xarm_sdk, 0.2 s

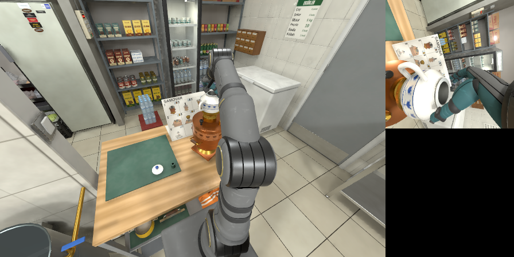R 501 -200 1285, 9 -47 -88, 99 12 3, 81, tips 13 -9 103, 17 87 105, 3 88 105. Base. Camera 16 123 1559, 68 -31 -66, -42 -91 0
arm.set_servo_cartesian([501.1, -199.8, 1285.0, 177.9, 28.3, 96.1])
arm.set_gripper_position(850)
arm.move_thumb(12.5, -8.8, 103.5)
arm.move_index(17.4, 87.2, 104.5)
arm.move_middle(3.5, 87.6, 104.8)
base.move(0.0, 0.0, 0.0)

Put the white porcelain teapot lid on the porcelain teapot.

arm.set_servo_cartesian([501.5, -199.8, 1298.9, 177.9, 28.3, 96.1])
arm.move_thumb(12.6, -9.1, 103.4)
arm.move_index(17.3, 87.4, 105.2)
arm.move_middle(3.5, 87.7, 104.7)
base.move(0.1, 0.1, 0.0)
